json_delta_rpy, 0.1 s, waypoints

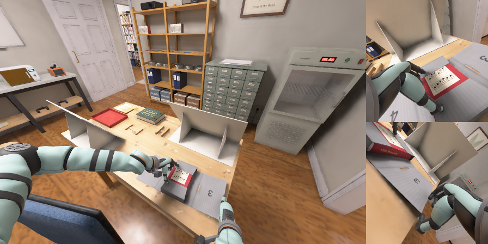R 349 -105 7, 25 -8 -97, 95 -17 26, 27, tips 13 13 90, 13 68 93, 5 37 63. L 468 114 39, -14 -40 -91, -95 31 1, 57, tips 12 6 102, 13 -90 103, 5 -37 63. Base. Camera 154 12 575, 80 12 -59, 14 -99 -2

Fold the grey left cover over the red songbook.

{"right": {"position": {"x": 4.3, "y": 12.7, "z": 2.0}, "rotation": {"roll": 6.2, "pitch": -6.1, "yaw": -21.9}, "thumb": {"thumb_x": 0.5, "thumb_y": -0.2, "thumb_z": 0.0}, "index": {"index_x": 1.0, "index_y": -3.5, "index_z": -1.6}, "middle": {"middle_x": 0.0, "middle_y": 0.0, "middle_z": -0.8}}, "left": {"position": {"x": 0.1, "y": 1.2, "z": -2.9}, "rotation": {"roll": -0.4, "pitch": -0.9, "yaw": 0.0}, "grip": 0.69, "thumb": {"thumb_x": -3.5, "thumb_y": -1.3, "thumb_z": -0.4}, "index": {"index_x": 0.3, "index_y": -3.0, "index_z": -2.1}, "middle": {"middle_x": -0.1, "middle_y": 0.0, "middle_z": 0.3}}, "base": {"forward": 0.1, "left": 0.5, "turn_left": 0.0}}
